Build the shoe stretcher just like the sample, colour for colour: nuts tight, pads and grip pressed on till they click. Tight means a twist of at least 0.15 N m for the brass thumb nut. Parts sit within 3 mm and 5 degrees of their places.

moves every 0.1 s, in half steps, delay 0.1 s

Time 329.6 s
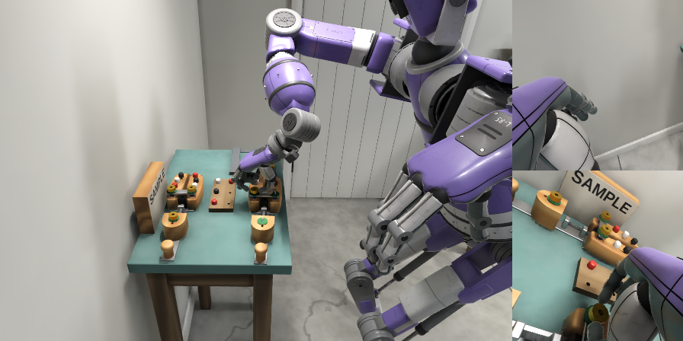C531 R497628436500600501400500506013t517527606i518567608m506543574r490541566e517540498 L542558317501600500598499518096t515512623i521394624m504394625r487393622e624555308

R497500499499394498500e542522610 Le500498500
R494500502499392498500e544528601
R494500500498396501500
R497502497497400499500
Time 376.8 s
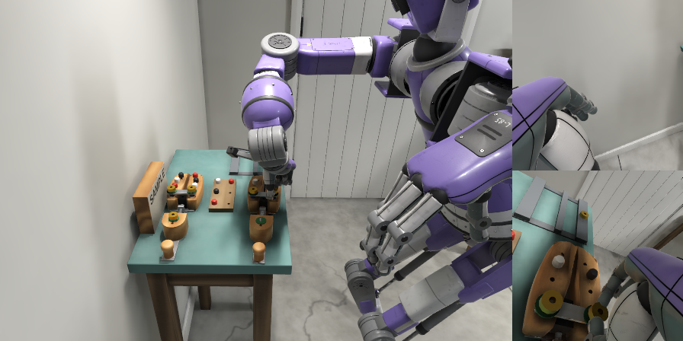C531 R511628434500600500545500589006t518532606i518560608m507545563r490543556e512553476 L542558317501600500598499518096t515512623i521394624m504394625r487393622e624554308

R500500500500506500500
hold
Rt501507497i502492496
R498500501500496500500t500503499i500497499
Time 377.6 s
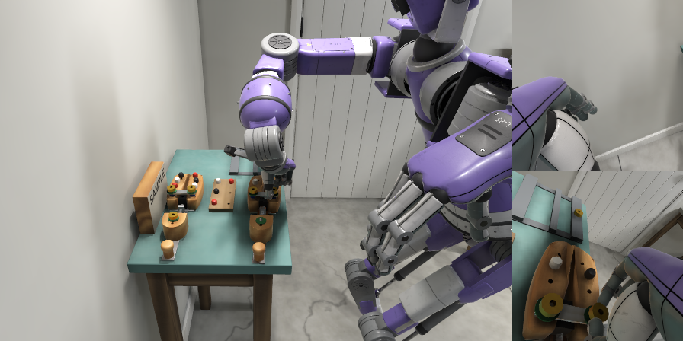C531 R510628434500600500538500592009t518530607i518562608m507545563r490543556e512553475 L542558317501600500598499518096t515512623i521394624m504394625r487393622e624554308

R501500502500430500500t500496500i500504499
R501500502500410500500t500496499
R499500503500396500500t500499500m500499503r500499502e502464504
R500500504500394500500t499501500m500500506r500499505
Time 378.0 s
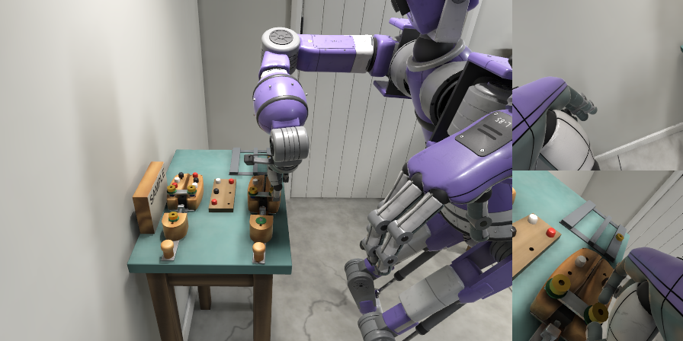C531 R510628435500600500477500597015t518526606i518566607m507544563r490543556e513548475 L542558317501600500598499518096t515512623i521394624m504394625r487393622e624554308

R499500503500392500500m500500506r500499505
R497500503500392500500m500500506r500499506e505474543
R496500502500394500500m500500505r500499505e507482562
R496500502498392501500m500499504r500499504
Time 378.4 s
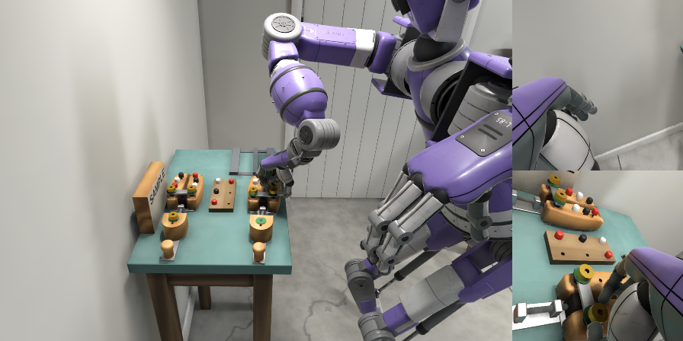C531 R510628435500600501414500551013t517527606i518566607m507544571r490541563e514542483 L542558317501600500598499518096t515512623i521394624m504394625r487393622e625554308

R496500500498392501500
R497498499499392498500e528476592
R497498499499390498500m500500501r500500501e539506623
R496500500497392499500i499501501e548536636
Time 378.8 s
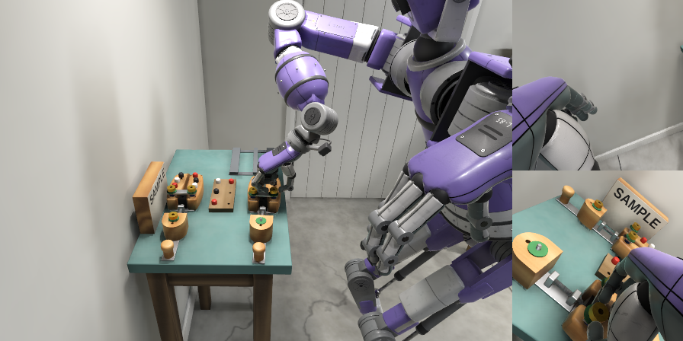C531 R510628435501600501404501473012t517527606i518566607m507543574r490540566e519538503 L542558317501600500598499518096t515512623i521394624m504394625r487393622e624554308

R494500500498392501500e554538618
R496502500498394501500e543510571
R497500497497402499500
R494498496496434500500
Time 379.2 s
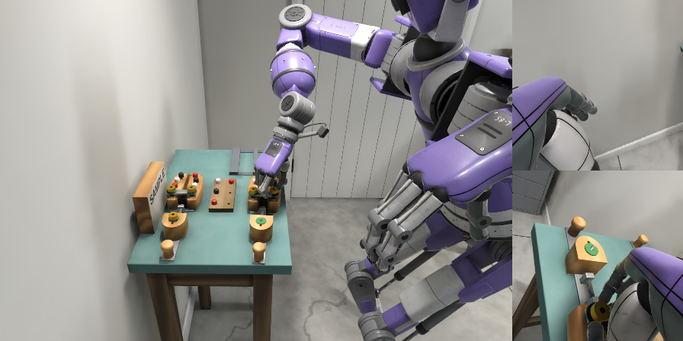C531 R510628435500600501451501413013t517527606i517567608m507543574r490540566e527538518 L542558317501600500598499518096t515512623i521394624m504394625r487393622e624554308

hold
hold
hold
R498500501
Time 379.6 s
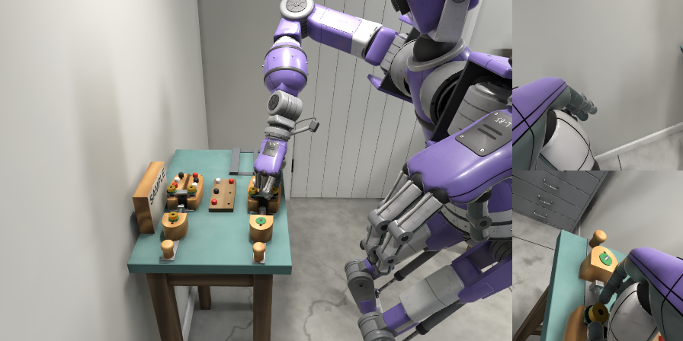C531 R509628435500600500460500408013t517527606i517567608m507543574r490540566e526534516 L542558317501600500598499518096t515512623i521394624m504394625r487393622e624554308

Rt500502500i500497500
Rt501505500i501494500
Rt500505500e501506502
R501500502500502500500i501494500e502512506
R500500500500504500500t500498499i500499499e504514514
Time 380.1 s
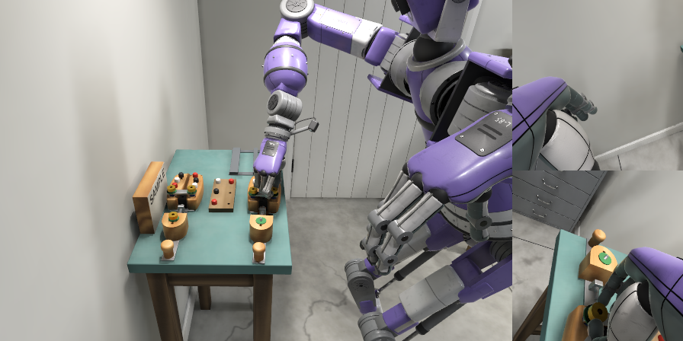C531 R509628435500600500460500408007t517530607i518562608m507543574r490540566e527535517 L542558317501600500598499518096t515512623i521394624m504394625r487393622e624554308

R500500500502508499500t501501498i501495497m500500499r500500499e503524512
R500502500502514499500t501506496i502492495m500500497r500500497e505534522
R503502501500532500500t501510496i502490495
R503500501500554500500m500500497r500500497
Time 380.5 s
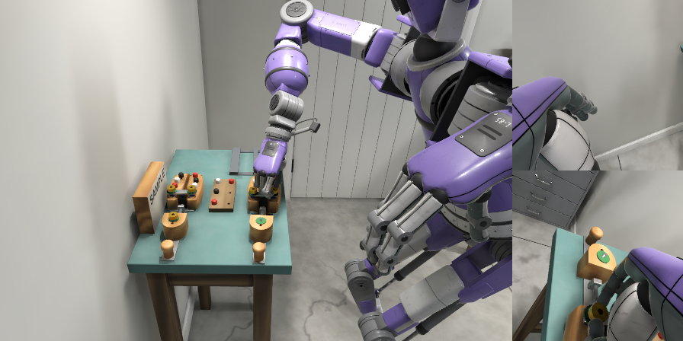C531 R509628435500600501452501412006t518531606i519561607m507543572r490540564e528543521 L542558317501600500598499518096t515512623i521394624m504394625r487393622e625553308

R503500501500582500500t501510496i501489495m500500497r500500497
R503500501500602500500m500500497
R502500499499610503500m500500497r500500497e458550435
R502500499499616503500m500500497r500501497
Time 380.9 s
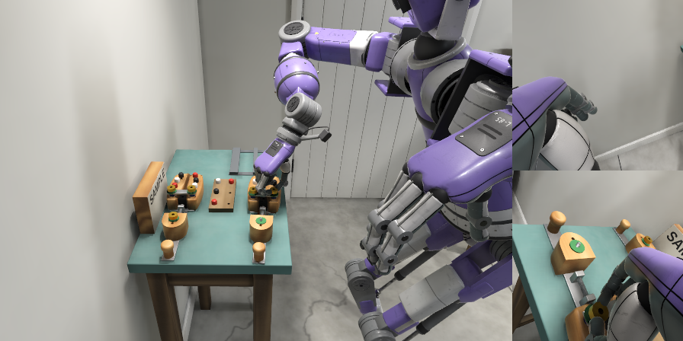C531 R509628435501600500410501456005t517532606i518561608m507543569r490540561e524556516 L542558317501600500598499518096t515512623i521394624m504394625r487393622e625554308

R501500497501616502500e451540395
R501500497502614499500m500500497r500501497e456510384
R501500497503614501500e460474380
R499500498503614501500e471454384
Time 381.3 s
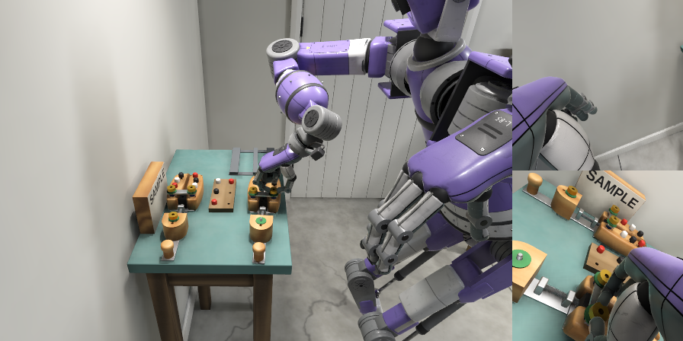C531 R510628435501600499407502537005t517532606i518561608m507543565r490542557e515559493 L542558317501600500598499518096t515512623i521394624m504394625r487393622e624554308

R499500498503614501500m500501498r500501499e483446397
R499498498503612501500e492460423
R499498498502614499500e497476447
R499500498502616499500
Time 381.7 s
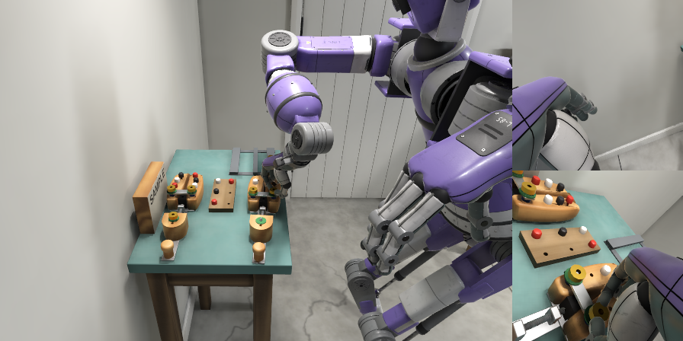C531 R510628435500600499465500594005t517532606i518561608m507544563r490543556e512551477 L542558317501600500598499518096t515512623i521394624m504394625r487393622e624554308

R499500498502614499500e500520489
R499500498500610500500
R500500500500572500500
R500500500
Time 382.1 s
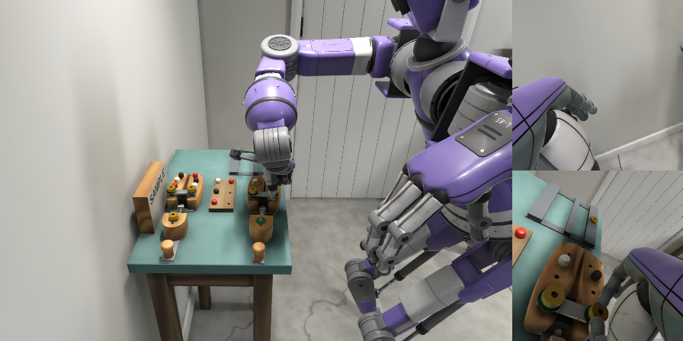C531 R510628434500600500542500591005t517532606i518560608m507544563r490543556e512555477 L542558317501600500598499518096t515512623i521394624m504394625r487393622e624554308

R500498500500506500500
hold
Rt502508497i502491496m500501500
R498500501500498500500t501503499i501496499m500501500
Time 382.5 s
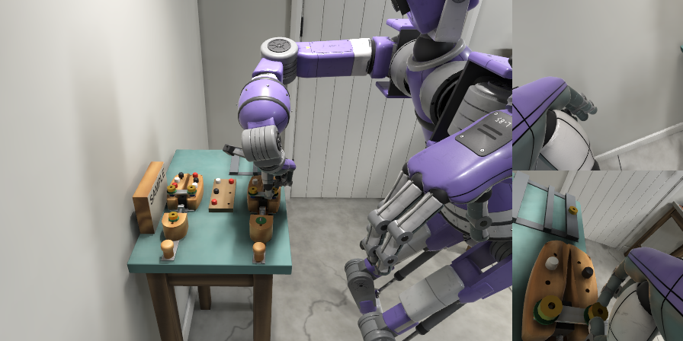C531 R510628434500600500547500588005t517532606i518560608m507544563r490543556e512555477 L542558317501600500598499518096t515512623i521394624m504394625r487393622e624554308

R498500501500494500500t500499500i500501500m500499500
R498500501498486501500m500499500
R499500503498478501500t500498499i500501499
R501500502500456500500t500497499i500502499
